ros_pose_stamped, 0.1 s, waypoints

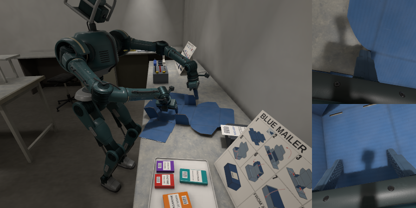R 503 -1 18, -2 58 -81, 100 4 0, 90. L 645 142 64, 24 2 -97, 4 -100 -1, 0. Base. Camera 794 -857 551, -36 81 -47, 92 39 -4
right_pose: {position: {x: 0.5026, y: -0.0010, z: 0.0184}, orientation: {x: -0.659, y: -0.687, z: -0.212, w: 0.221}}
right_gripper: {position: 0.0900}
left_pose: {position: {x: 0.6455, y: 0.1420, z: 0.0635}, orientation: {x: -0.992, y: -0.021, z: -0.122, w: 0.009}}
left_gripper: {position: 0.0000}
base: {forward: 0.0000, left: 0.0000, turn_left: 0.000}

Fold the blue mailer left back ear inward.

right_pose: {position: {x: 0.5021, y: -0.0001, z: 0.0085}, orientation: {x: -0.660, y: -0.687, z: -0.208, w: 0.220}}
left_pose: {position: {x: 0.6267, y: 0.1400, z: 0.0767}, orientation: {x: -0.994, y: -0.022, z: -0.110, w: 0.000}}
left_gripper: {position: 0.0004}
base: {forward: -0.0002, left: -0.0006, turn_left: 0.000}
